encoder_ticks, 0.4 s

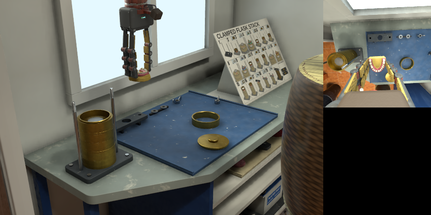R joints -11 27 31 81 -1 41 7, 647 120 243, 1 -1 -100, 8 -100 1, 55. Torso joints 444. Base. Camera -200 819 568, 68 -63 -38, -69 -73 -3
1921,2360,2396,2967,2038,2509,2130,55,444,0,0,2048

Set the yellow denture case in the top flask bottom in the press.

1824,2355,2374,2950,2043,2555,2223,46,444,0,0,2048
